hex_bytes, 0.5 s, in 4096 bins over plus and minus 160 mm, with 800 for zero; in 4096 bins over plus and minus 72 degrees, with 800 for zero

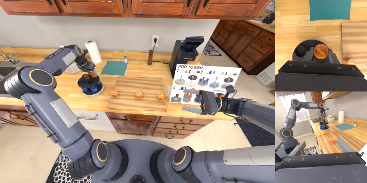R 244 384 266, -93 18 33, 35 7 93, 110. L -360 480 584, 8 95 29, 98 -2 -22, 50. Base. Camera 1547, 0 77 63, 100 0 0

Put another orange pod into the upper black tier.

80080080080080080000082080D79180080080066E800800800
